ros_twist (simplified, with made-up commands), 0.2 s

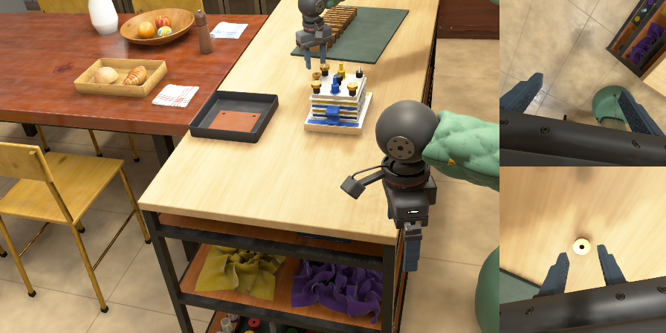R 745 -477 57, 0 0 -100, 94 34 0, 42. L 692 559 262, 0 0 -100, 0 -100 0, 110. Base. Camera 859 1207 927, 8 -80 -60, -99 0 -13

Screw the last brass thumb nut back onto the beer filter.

right_twist: {linear: {x: -0.002, y: -0.005, z: -0.048}, angular: {x: 0.00, y: 0.00, z: 0.00}}
right_gripper: {position: 0.042}
left_twist: {linear: {x: 0.001, y: 0.002, z: -0.001}, angular: {x: 0.00, y: 0.00, z: 0.00}}
left_gripper: {position: 0.110}
cmd_vel: {linear: {x: 0.000, y: 0.000}, angular: {z: 0.00}}
